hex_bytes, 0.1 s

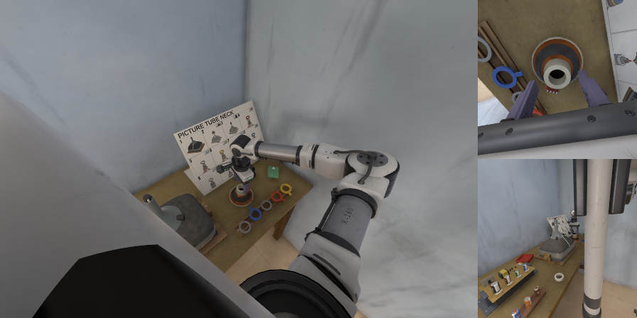R 10 628 452, 0 100 0, -52 0 86, 64. Base. Head 35 46. Camera 721, 0 72 70, 100 0 0

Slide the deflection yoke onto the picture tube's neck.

7F97FD8408008008006C0800800800800800
